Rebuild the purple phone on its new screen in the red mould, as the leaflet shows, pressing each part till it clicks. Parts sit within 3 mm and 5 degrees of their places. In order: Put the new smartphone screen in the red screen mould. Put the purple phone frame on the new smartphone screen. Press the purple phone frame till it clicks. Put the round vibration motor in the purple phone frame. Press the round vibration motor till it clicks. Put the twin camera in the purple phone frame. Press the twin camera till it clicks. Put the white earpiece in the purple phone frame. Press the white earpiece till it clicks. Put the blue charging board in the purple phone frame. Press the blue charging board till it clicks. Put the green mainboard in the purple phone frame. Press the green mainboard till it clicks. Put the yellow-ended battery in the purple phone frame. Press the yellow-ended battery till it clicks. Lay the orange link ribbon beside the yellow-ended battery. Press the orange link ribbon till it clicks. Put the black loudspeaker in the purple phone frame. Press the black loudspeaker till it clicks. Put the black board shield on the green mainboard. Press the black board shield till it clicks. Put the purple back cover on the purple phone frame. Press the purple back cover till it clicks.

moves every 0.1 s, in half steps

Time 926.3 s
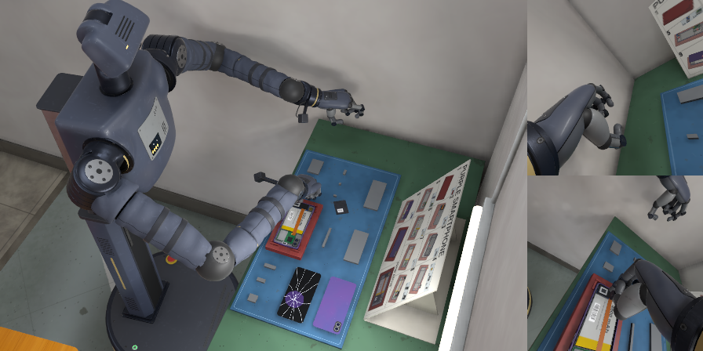C551 R511870529499600500543500590000t523547582i517553626m506544578r490540570l477539563e458810442 L552848589545589504411545501023t516480606i517427608m507457574r490460566l479461559e446821639

R497502496t498498499i500496499l500500497
R497510492500500498500i501497499
R497512492t499499498i501497499r500500499
R497508496
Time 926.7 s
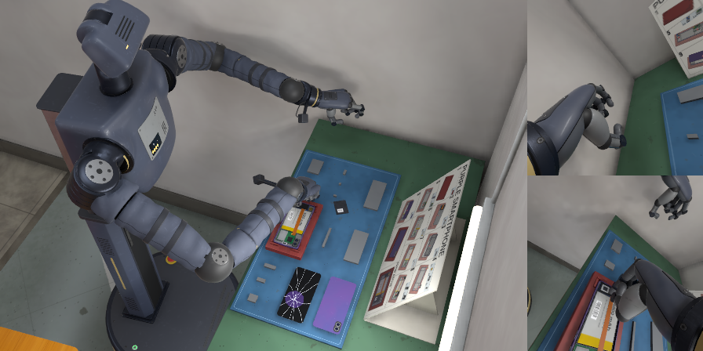C551 R511872528500600500543500590000t521545581i517548625m506543574r490540567l477539560e457811441 L552848589545589504411545501023t516480606i517427608m507457574r490460566l479461559e446821639

Rt500499499
Ri500499500
hold
R502500502
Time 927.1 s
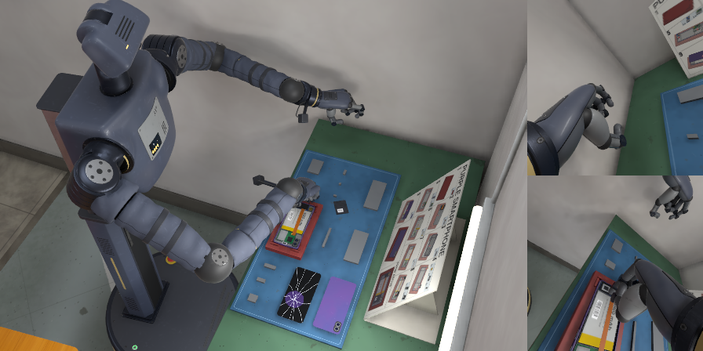C551 R511872528500600500543500590000t521544580i518548625m506543574r490540566l477539560e457811441 L552848589545589504411545501023t516480606i517427608m507457574r490460566l479461559e446821639

R505500505
R507504507
R505512505
R500520502
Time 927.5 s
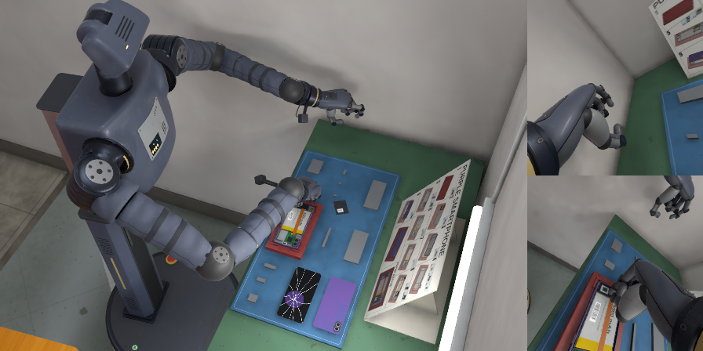C551 R512873529500600500543500590000t521544580i518546624m506543574r490540566l477539560e458811442 L552848589545589504411545501023t516480606i517427608m507457574r490460566l479461559e446821639

R498524498i499502500
R495530497
R495538495i499503501
R495542495
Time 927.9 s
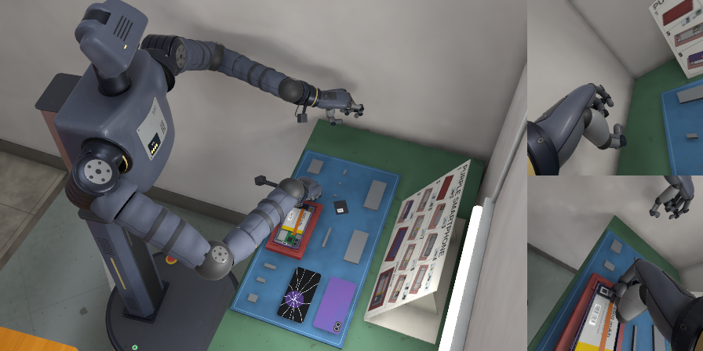C551 R512874530502600502543498590000t521543581i518543623m506543574r490540566l477539560e458812443 L552848589545589504411545501023t516480606i517427608m507457574r490460566l479461559e446821639

R495540493i499505502
R493530491
R492512489i499507503
R493496491i498509503e504490489
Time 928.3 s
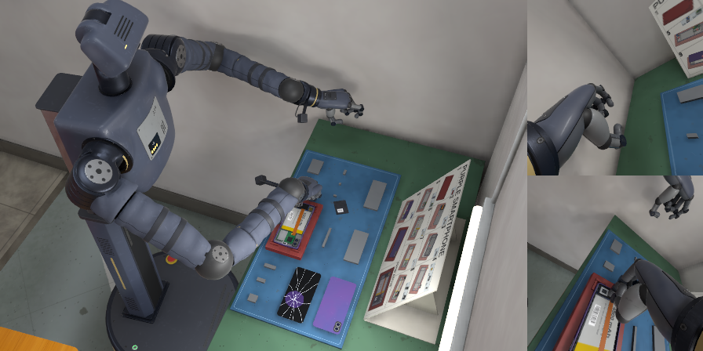C551 R512874529501600501543499590000t521543580i518544623m506543574r490540566l477539560e458812443 L552848589545589504411545501023t516480606i517427608m507457574r490460566l479461559e446822639

R493482493498500502500i498508503
R494476499i499508502
R496482501i500501500
Ri500497499
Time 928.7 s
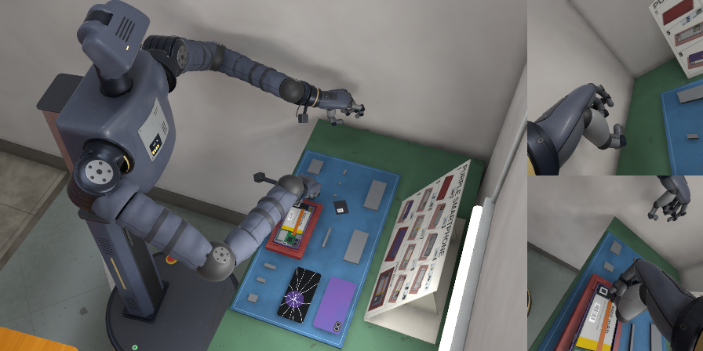C551 R511870529500600500543500590000t521544580i517552626m506543574r490540566l477539560e458810441 L552848589545589504411545501023t516480606i517427608m507457574r490460566l479461559e446822639

Ri500497500
Ri500497499
hold
hold
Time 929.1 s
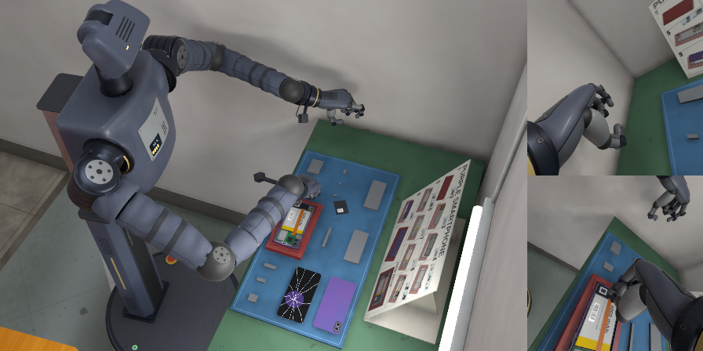C551 R511870529500600500543500590000t521544580i518546624m506543574r490540566l477539560e458810441 L552848589545589504411545501023t516480606i517427608m507457574r490460566l479461559e446822639

hold
R499496478501508494500i500502501 L496512474496498499500
R499490454504518485500 L491526445492496499500
R496486434505524479500 L487538419488494502500
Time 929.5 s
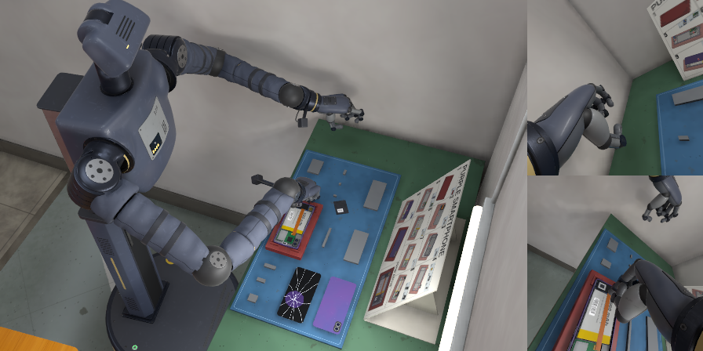C551 R511869524505600501548497587000t521544580i518547624m506543574r490540566l477539560e455810436 L551851584545589502411545498023t516480606i517427608m507457574r490460566l479461559e446826634

R495484426507526477500 L483542405486494504500
R495484426510528476500 L483546401489492508500e508554420
R495484426510528476500 L485546403492492511500e515544417
R495486426510528476500 L487546403493492519500e523538411
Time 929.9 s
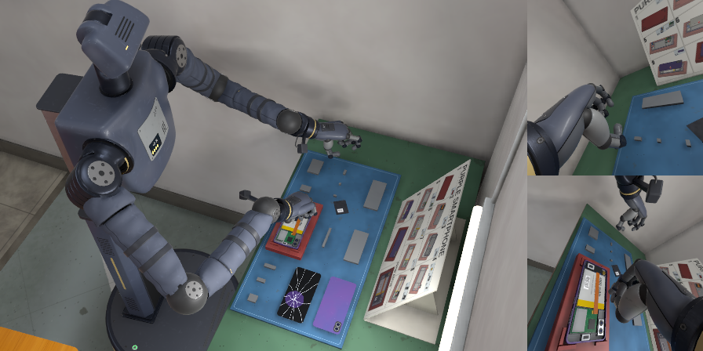C551 R511866508523597505563481575000t521544580i518547624m506543574r490540566l477539560e441815421 L548861563540592496409539489023t516480606i517427608m507457574r490460566l479461559e448838617

R497486426512528476500 L489544403496492525500e532530408
R498484419513530480500 L490542406499492531500
R497484413512532484500 L490540412502492536500
R498482411508534489500 L492538420504492536500
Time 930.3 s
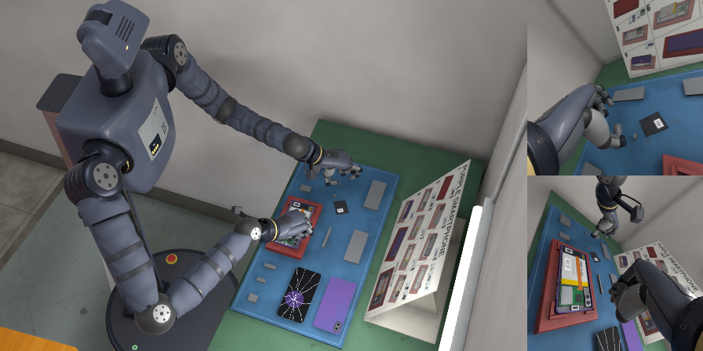C551 R511862491538592507574465557000t521544580i518547624m506543574r490540566l477539560e422821413 L545870543519598497403518483023t516480606i517427608m507457574r490460566l479461559e455843597

R500480409507534493500 L493536426505494534500
R500480407506536497500 L496538450504496524500
R500480407506536499500 L498538472502498514500e519492477
R500478407506536499500e462486478 L496526490e512494500
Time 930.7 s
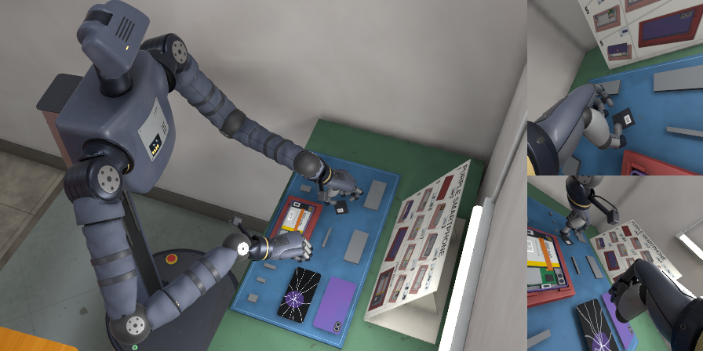C551 R511857471542591501585460534000t521544580i518547624m506543574r490540566l477539560e410821408 L543879531501600500402501480023t516480606i517427608m507457574r490460566l479461559e462842584

R500478407504536499500 L500508502
R500478409504536499500 L500502502
R500480407506536499500
R501480405506536497500
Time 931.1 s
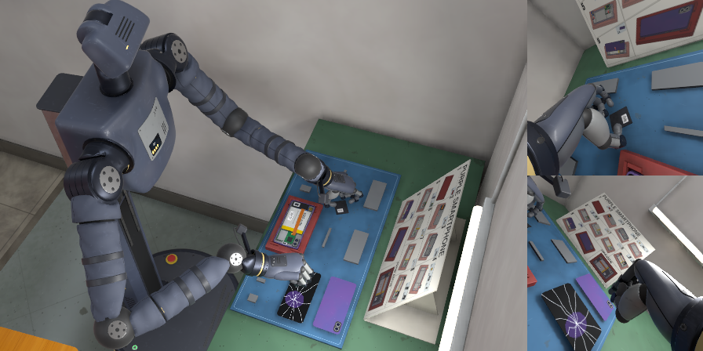C551 R511853450542591493591459508000t521544580i518547624m506543574r490540566l477539560e403818404 L543880531500600500402500480023t516480606i517427608m507457574r490460566l479461559e462841584

R500480409506534497500
R500482423504530497500
R501486439502524498500
R501494465502514500500
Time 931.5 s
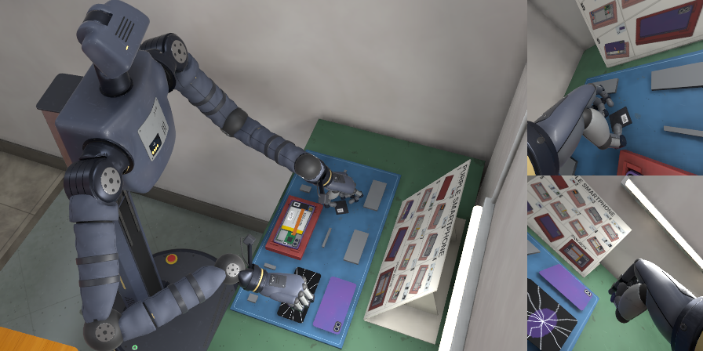C551 R511849433542590487589457487000t521544580i518547624m506543574r490540566l477539560e398816402 L543880531500600500402500480023t516480606i517427608m507457574r490460566l479461559e462841584

R500498490
hold
hold
hold
hold
